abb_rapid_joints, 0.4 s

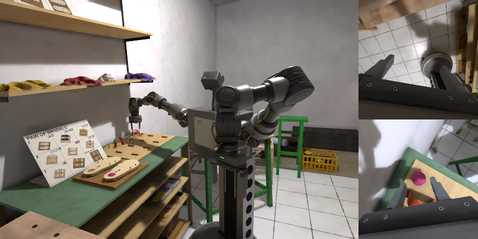R joints -5 110 -50 43 -54 36 -16, 129 -953 65, -10 -29 -95, -94 34 0, 56. L joints -25 137 29 105 -72 39 134, 456 439 191, 0 0 -100, 0 -100 0, 110. Torso joints 613. Base. Camera 957 886 568, -57 -79 -22, -80 59 -5
T_ROB_R: MoveAbsJ [-4.9,109.7,-50.3,43.2,-53.6,35.6,-15.6], vmax, fine, tool0;
T_ROB_R: g_MoveTo 55.9;
T_ROB_L: MoveAbsJ [-24.8,137.2,28.5,105.2,-71.7,38.6,133.8], vmax, fine, tool0;
T_ROB_L: g_MoveTo 110.0;
Set_torso [612.9];
Set_base [0.0,0.0,0.0];

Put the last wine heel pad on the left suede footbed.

T_ROB_R: MoveAbsJ [-5.7,109.2,-50.1,42.5,-53.1,36.0,-15.5], vmax, fine, tool0;
Set_base [-0.1,0.0,0.0];
